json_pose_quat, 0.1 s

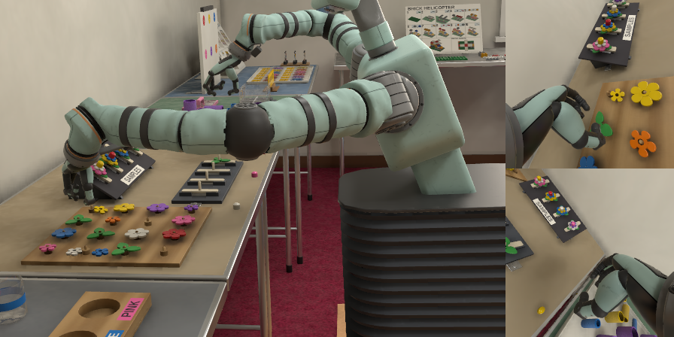R 548 -265 152, 0 0 -100, 98 18 0, 17, tips 14 18 90, 14 60 91, 6 36 62. L 725 323 48, 0 -1 -100, -79 61 0, 17, tips 14 -19 91, 14 -59 91, 5 -37 62. Base. Camera 205 1478 453, 15 -95 -28, -99 -14 -4
{"right": {"position": [0.548, -0.265, 0.152], "rotation": [0.001, 0.642, 0.767, 0.000], "gripper": 0.017, "thumb": [0.014, 0.018, 0.090], "index": [0.014, 0.060, 0.091], "middle": [0.006, 0.036, 0.062]}, "left": {"position": [0.725, 0.323, 0.048], "rotation": [0.005, 0.442, -0.897, 0.005], "gripper": 0.017, "thumb": [0.014, -0.019, 0.091], "index": [0.014, -0.059, 0.091], "middle": [0.005, -0.037, 0.062]}, "base": [0.000, 0.000, 0.000]}

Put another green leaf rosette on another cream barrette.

{"right": {"index": [0.014, 0.061, 0.091]}, "left": {"position": [0.735, 0.342, 0.044], "rotation": [0.001, 0.442, -0.897, 0.000], "gripper": 0.016, "index": [0.014, -0.059, 0.092]}}
